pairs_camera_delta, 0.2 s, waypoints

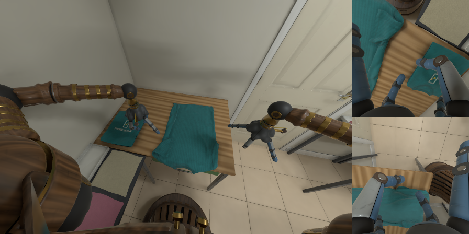R 450 157 723, 0 65 76, -78 47 -41, 50, tips 0 -35 179, 144 0 159, 0 35 179, -146 0 158. L -239 54 814, 0 66 75, -52 65 -56, 50, tips 0 35 179, 146 0 158, 0 -35 179, -144 0 160. Base. Head 11 49. Camera 1626, 0 -65 -76

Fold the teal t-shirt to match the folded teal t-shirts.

R: position x=-7 y=+2 z=+2 rotation rx=-0.1 ry=+1.3 rz=+1.5 grip=+6 thumb thumb_x=+0 thumb_y=-3 thumb_z=+0 index index_x=+2 index_y=+0 index_z=-2 middle middle_x=+0 middle_y=+3 middle_z=+0 ring ring_x=+0 ring_y=+0 ring_z=+0 | L: position x=+3 y=+3 z=+1 rotation rx=-0.1 ry=+1.6 rz=+1.9 grip=+1 index index_x=+0 index_y=+0 index_z=+0 middle middle_x=-1 middle_y=-1 middle_z=-1 ring ring_x=-3 ring_y=+0 ring_z=-3 | base forward=+0 left=+0 turn_left=+0.0
